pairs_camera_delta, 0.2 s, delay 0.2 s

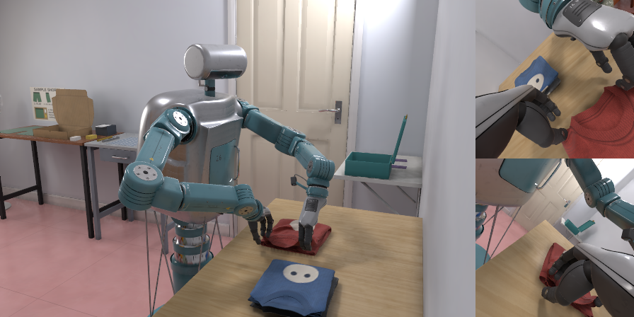R 74 244 1275, 11 90 41, 50 -41 76, 26, tips 15 27 124, 21 67 125, 4 67 125. L 209 250 1218, 7 92 39, 38 -39 84, 26, tips 15 -26 124, 21 -68 125, 4 -68 125. Base. Camera 580, 0 -97 -24

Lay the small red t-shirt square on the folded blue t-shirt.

R: position x=-1 y=-9 z=-4 rotation rx=+2.2 ry=+0.0 rz=-1.2 grip=+5 thumb thumb_x=+0 thumb_y=-2 thumb_z=+0 index index_x=+0 index_y=+2 index_z=+0 middle middle_x=+0 middle_y=+2 middle_z=+0 | L: position x=+0 y=-14 z=-4 rotation rx=+2.0 ry=+0.2 rz=-0.7 grip=+5 thumb thumb_x=+0 thumb_y=+2 thumb_z=+0 index index_x=+0 index_y=-2 index_z=+0 middle middle_x=+0 middle_y=-2 middle_z=+0
